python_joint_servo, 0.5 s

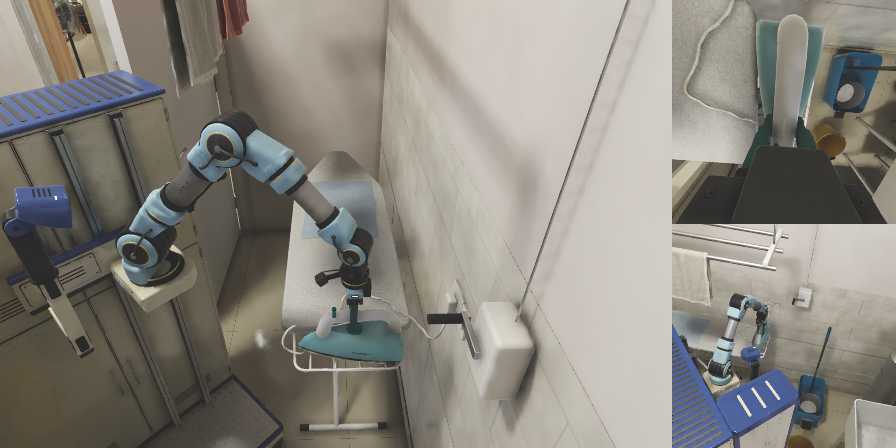R joints 54 37 -7 100 6 44 -18, 442 -596 983, -1 1 -100, -71 -70 0, 29. Torso joints 740. Camera -132 -1097 1846, 58 56 -59, 69 -72 -1
arm.servo_j([0.945, 0.643, -0.114, 1.741, 0.100, 0.775, -0.318])
arm.gripper.move(0.029)
torso.move(0.740)

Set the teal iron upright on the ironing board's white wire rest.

arm.servo_j([0.945, 0.659, -0.112, 1.748, 0.101, 0.750, -0.318])
arm.gripper.move(0.000)
